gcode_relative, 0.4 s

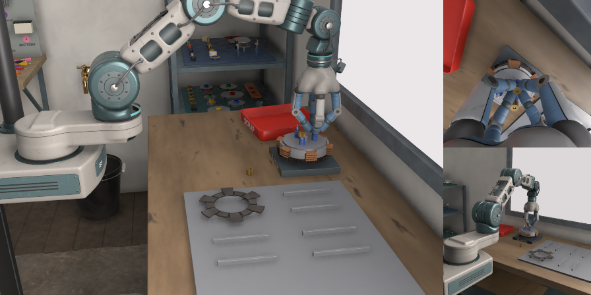R 713 45 105, 0 0 -100, -12 -99 0, 13, tips 0 -16 156, 16 0 157, 0 16 157, -15 0 157. Base. Camera 355 -1121 582, 9 91 -41, 99 -11 -2

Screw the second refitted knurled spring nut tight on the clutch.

G91 G1 X0.0 Y0.0 Z0.0 A0.0 B0.2 C-50.0 S0.0
